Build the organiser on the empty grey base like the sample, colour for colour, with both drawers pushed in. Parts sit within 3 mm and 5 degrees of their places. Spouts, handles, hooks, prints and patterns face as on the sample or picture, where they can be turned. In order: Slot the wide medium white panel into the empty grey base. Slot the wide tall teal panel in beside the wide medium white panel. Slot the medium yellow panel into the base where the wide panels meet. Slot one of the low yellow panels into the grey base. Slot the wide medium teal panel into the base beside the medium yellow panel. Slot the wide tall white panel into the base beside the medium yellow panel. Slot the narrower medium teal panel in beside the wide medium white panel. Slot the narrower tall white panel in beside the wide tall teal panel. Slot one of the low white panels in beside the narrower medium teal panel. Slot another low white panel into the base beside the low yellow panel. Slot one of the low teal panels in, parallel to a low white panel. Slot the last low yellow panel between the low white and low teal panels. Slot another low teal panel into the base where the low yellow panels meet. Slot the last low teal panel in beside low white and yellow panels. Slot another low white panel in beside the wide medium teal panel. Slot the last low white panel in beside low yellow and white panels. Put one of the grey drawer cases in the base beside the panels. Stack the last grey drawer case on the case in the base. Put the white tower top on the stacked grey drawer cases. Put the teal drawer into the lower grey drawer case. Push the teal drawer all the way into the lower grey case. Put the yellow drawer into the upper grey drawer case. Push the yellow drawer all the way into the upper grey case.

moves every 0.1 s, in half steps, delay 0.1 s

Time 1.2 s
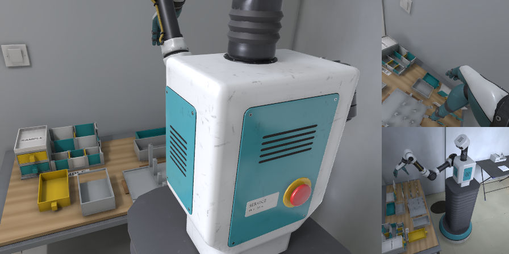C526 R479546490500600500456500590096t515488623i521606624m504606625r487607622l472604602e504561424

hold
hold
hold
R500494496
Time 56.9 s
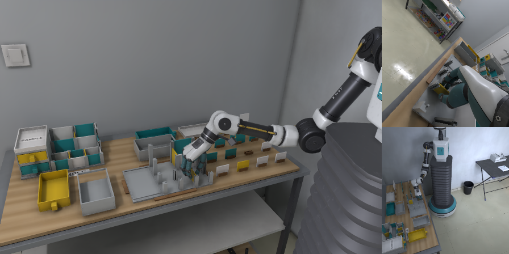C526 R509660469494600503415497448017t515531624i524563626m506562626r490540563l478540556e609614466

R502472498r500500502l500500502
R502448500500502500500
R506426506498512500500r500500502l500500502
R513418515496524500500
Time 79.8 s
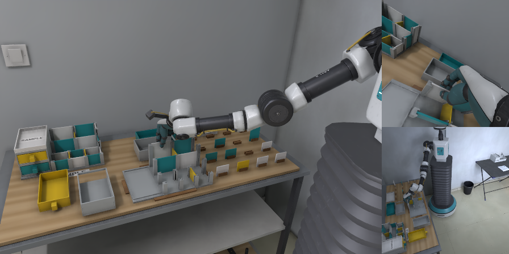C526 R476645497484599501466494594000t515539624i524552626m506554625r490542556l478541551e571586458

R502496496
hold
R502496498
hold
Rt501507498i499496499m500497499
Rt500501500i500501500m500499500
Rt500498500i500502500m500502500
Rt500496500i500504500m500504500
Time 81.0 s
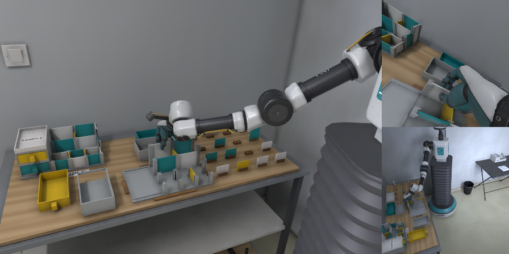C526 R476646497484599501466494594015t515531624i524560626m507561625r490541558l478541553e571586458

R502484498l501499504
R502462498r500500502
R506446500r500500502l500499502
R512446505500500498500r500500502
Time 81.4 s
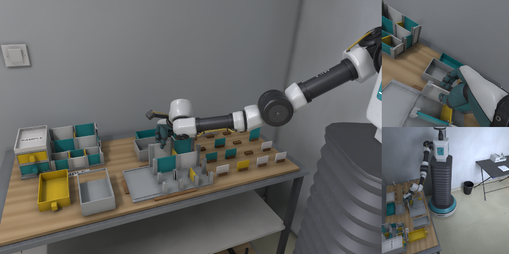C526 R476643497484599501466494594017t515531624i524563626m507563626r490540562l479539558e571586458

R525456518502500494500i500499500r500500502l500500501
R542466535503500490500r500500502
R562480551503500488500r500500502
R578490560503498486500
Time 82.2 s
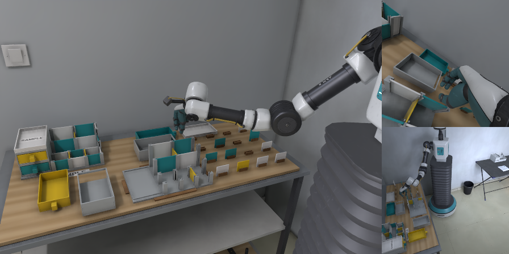C526 R497635513497600504464495593016t515531624i524562626m507563626r490540566l478539559e585600468

R594510559503498484500
R598510557503498486500
R600512556505500486500
R600512554505500486500
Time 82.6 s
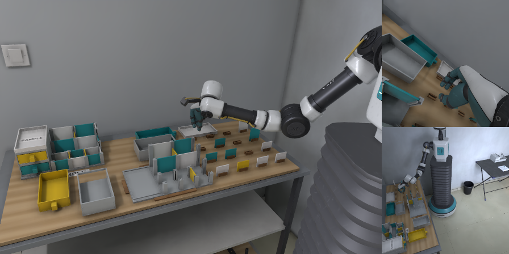C526 R515638525506600506463496593016t515531624i524562626m507563626r490540566l478539559e598606478

R600512554503500484500
R598510551503498486500
R601510550503498486500
R601510548503500486500
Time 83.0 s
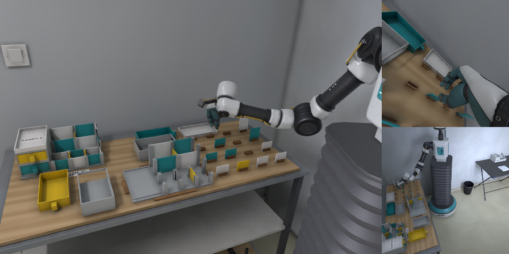C526 R535641536515598509462498592016t515531624i524562626m507563626r490540566l478539559e614609490

R603510548503500486500
R601512546503500486500
R603512546505498486500
R603512544503498488500
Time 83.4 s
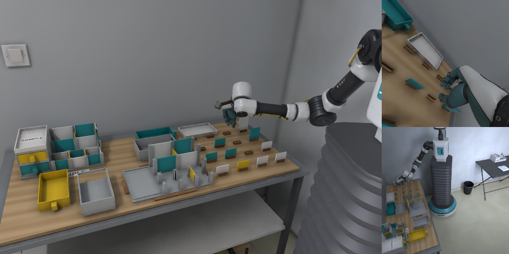C526 R555643546524596511461499592016t515531624i524562626m507563626r490540566l478539559e632604503

R601514542503498488500
R596514537503500488500
R578516530503500490500
R555514522503500492500
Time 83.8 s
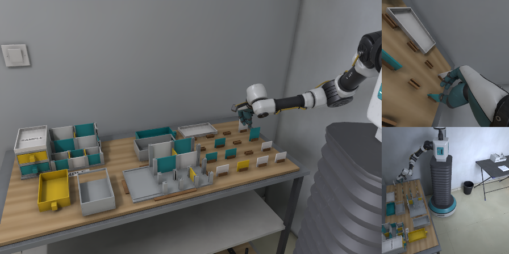C526 R575647554531594514460500592016t515531624i524562626m507563626r490540566l478539559e650590519

R531512512
hold
hold
R500496498
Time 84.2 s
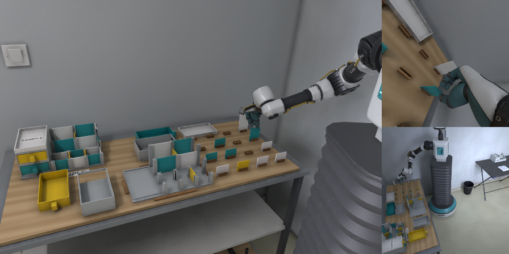C526 R583649558534593515460500592016t515531624i524562626m507563626r490540566l478539559e654582523

hold
hold
hold
hold
R496498498
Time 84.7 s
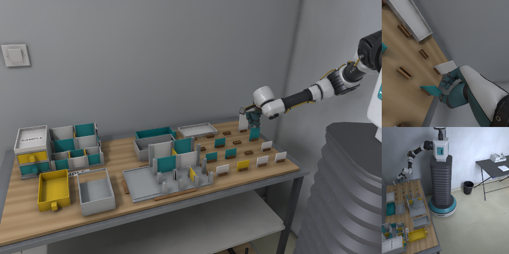C526 R583649558534593515460500592016t515531624i524562626m507563626r490540566l478539559e655581524

R494498498
hold
hold
hold
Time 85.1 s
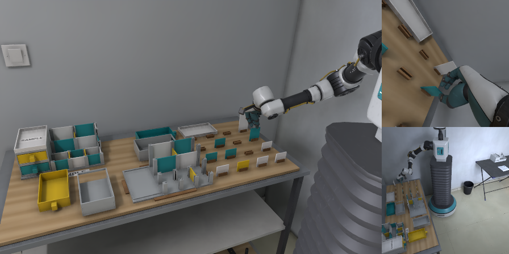C526 R582649558534593515460500592016t515531624i524562626m507563626r490540566l478539559e654583523

R502512498
R502526498t500505500i500493500m499494500
R502534496
R500526498t500505500i499493499m500494499
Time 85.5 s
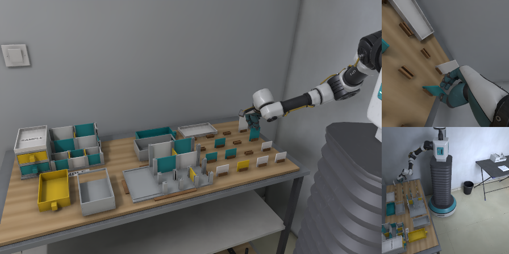C526 R583653558534593515460500592011t515533624i524559626m506560626r490540566l478539559e655586521

R500516498t500505500i499493499m500494499
Rt500504500m500495500
Rt500500499i500499500m500496500
Rt501504498i499498499m500500499
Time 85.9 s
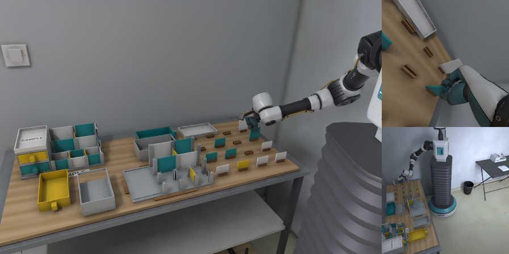C526 R583656558534593515460500592001t515537625i524553626m506553625r490540566l478539559e654590517

Rt501511496i499496498m500498498r500501498l501500498
Rt502516495i498493497m500496497r500500497
Rr500500497l501500497
Ri498492497m499495497r500500497
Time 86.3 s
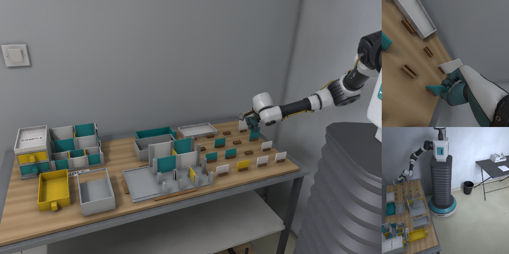C526 R583656558534593515460500592000t515539624i523553625m507553625r490540564l479539558e654590517

Rr500500497l501500497
R498486498r500500497
R498466498r500500497l500500498
R496448498r500500497l500500498
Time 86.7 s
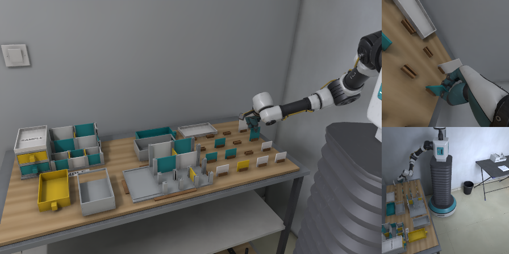C526 R583655558534593515460500592000t515539624i523553626m506553624r490540560l480539555e654590517

R494444494500496500500
R485452483500490500500t501513496r500501498l500501498
R470460466500480500500
R456466449500470500500
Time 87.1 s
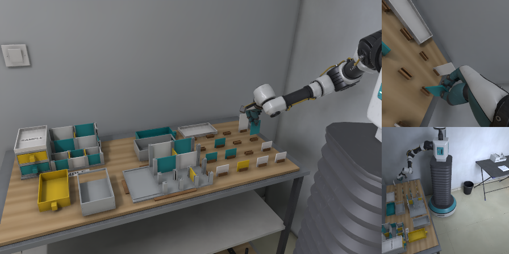C526 R581646556534593516456500590000t515539624i523553625m506554624r491540558l479540552e654578526

R444470438500462500500r499501499l500501499
R441474433500458502500
R439476431500458502500
R441476431502458502500r500502499l500501499
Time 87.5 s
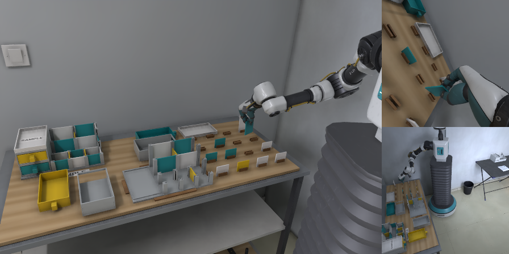C526 R571640545528593524435500576000t514539624i523553625m506554624r490541557l478541551e654584522

R439478431500458502500
R439478431500458502500
R439478431500458502500
R439478431502458502500
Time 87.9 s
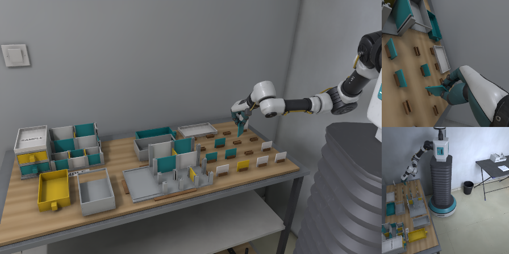C526 R559636532519593531417499555000t514539624i523553625m506554624r490543556l478542550e651597511

R441480433502458502500
R441480431500458502500
R441478431500458500500
R441478433500458500500
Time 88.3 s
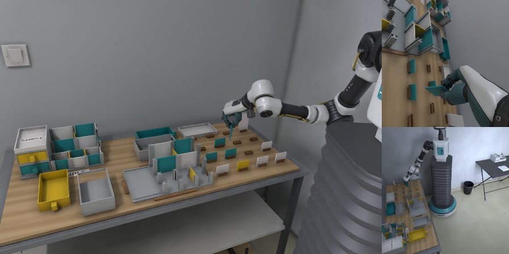C526 R547633519509593535405497530000t514539624i523553625m506554624r490543556l478542550e644607499

R441478431500458502500
R441480433500458502500
R441480433500458502500
R441482433500458502500
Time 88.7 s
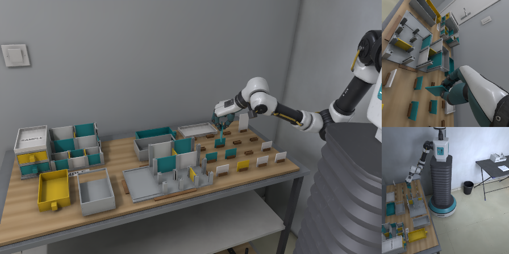C526 R535629507498593537400497502000t514539624i523553625m506554624r490543556l478542550e635614488

R443482434500458502500
R443484436500458502500
R444486438500460502500
R454492446500468502500
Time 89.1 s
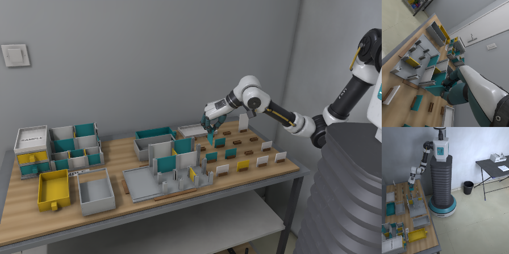C526 R523626494487593535403496475000t514539624i523553625m506554624r490543556l478542550e624616478

R467498459500476502500
R482502477500484500500
hold
hold
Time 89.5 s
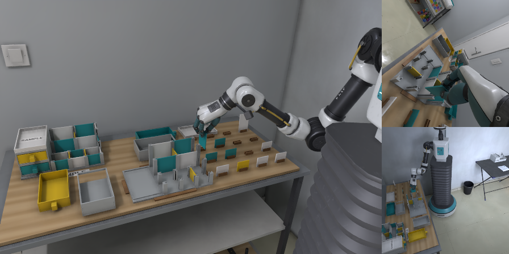C526 R517626488481593532408496460000t514539624i523553625m506554624r490543556l478542550e618616473

R502496498
hold
hold
R500502500498504500500
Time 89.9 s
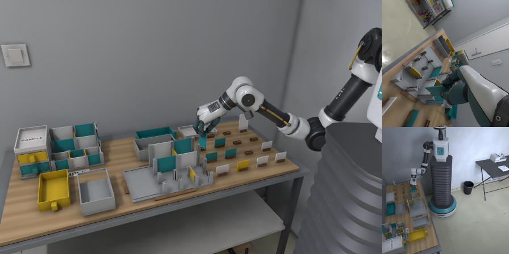C526 R517626488481593532408495460000t514539624i523553625m506554624r490543556l478542550e617616473

R498506502498506498500
R498512504498506498500
R500510500498504498500
R502510498
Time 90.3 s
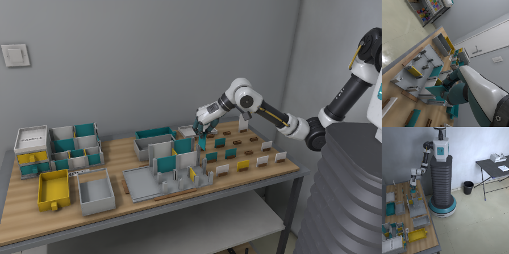C526 R517628488483593532407496463000t514539624i523553625m506554624r490543556l478542550e617616472

R502508498
R500506498
hold
hold
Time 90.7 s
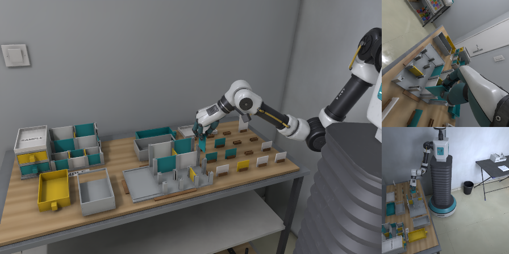C526 R517630488484594531407496464000t514539624i523553625m506554624r490543556l478542550e618616472

hold
hold
hold
R502496498
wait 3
R502510498
R502524498
R502532498
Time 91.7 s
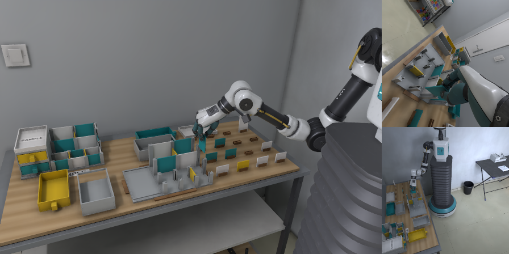C526 R517631488484594531407496464000t514539624i523553625m506554624r490543556l478542550e618616472

R500528498
R500520498
R500512498
R500506498
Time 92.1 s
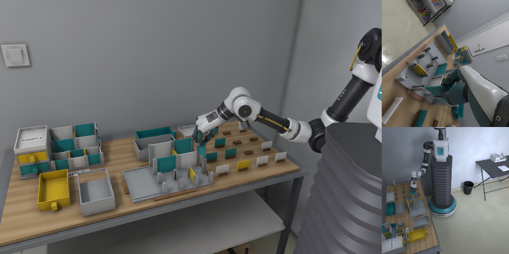C526 R517637488484594531407496463000t514539624i523553625m506554624r490543556l478542550e620616471

hold
hold
hold
R502512498
R502530498
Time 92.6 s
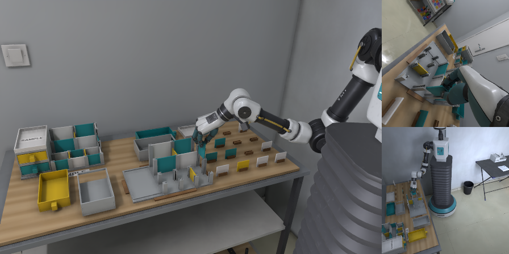C526 R517638488484594531407496464000t514539624i523553625m506554624r490543556l478542550e620617471

R502546498
R502548498
R502548498
R502544498
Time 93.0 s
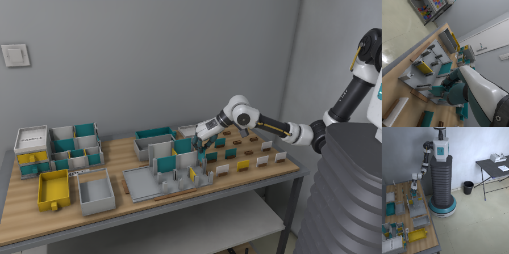C526 R517645488484594531407496464000t514539624i523553626m506554624r490543556l478542550e622617470

R502536498
R502524498
R502512498t502512495i498491496m500495498
hold
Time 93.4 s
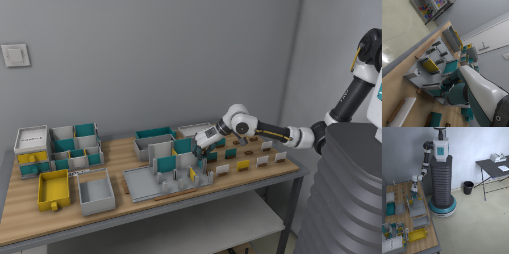C526 R517653488484594531407496464000t514539624i523553626m506554624r490543556l478542550e623618469

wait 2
Rt502509497i499493497m500496498
R502496498t501503499i500498499m500499499
Rt500499500i500501500m500501500
Rt500497500i500503500m500503500
Rt500495500i499505500m500505500
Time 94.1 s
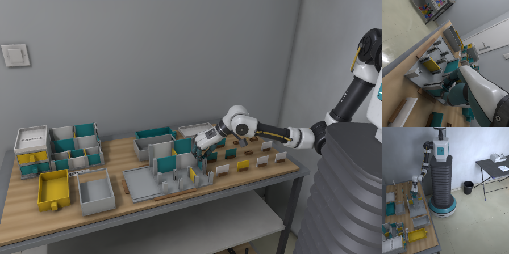C526 R517654488484594531407496464002t515538624i524555626m507556625r490543556l478542550e624618469

Rt500493500i500509500m500507500r500498504l500498504
Rt500495501i500507500r500499504l500499503
Ri500503500m500503501r500498507l501498506
R500492498r500500504l501499502
